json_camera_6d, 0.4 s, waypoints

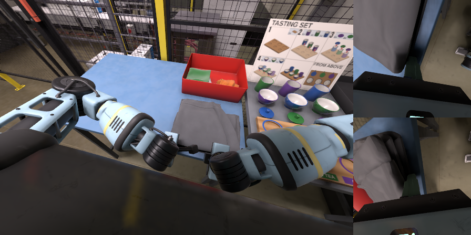R 147 158 481, 11 16 98, -21 97 -14, 0. L -15 124 506, 12 17 98, -22 97 -14, 0. Base. Head 14 54. Camera 504, 0 -58 -81
{"right": {"position": [0.147, 0.158, 0.481], "rotation": [0.970, 0.194, -0.146, -0.214, 0.967, -0.137], "gripper": 0.000}, "left": {"position": [-0.015, 0.124, 0.506], "rotation": [0.969, 0.196, -0.152, -0.218, 0.966, -0.142], "gripper": 0.000}, "base": [0.000, 0.000, 0.000], "head": [0.251, 0.951]}

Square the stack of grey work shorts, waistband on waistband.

{"right": {"position": [0.143, 0.164, 0.462], "rotation": [0.971, 0.191, -0.144, -0.214, 0.962, -0.168], "gripper": 0.000}, "left": {"position": [-0.020, 0.131, 0.486], "rotation": [0.969, 0.197, -0.150, -0.219, 0.965, -0.143], "gripper": 0.000}, "base": [0.000, 0.000, 0.000], "head": [0.251, 0.951]}
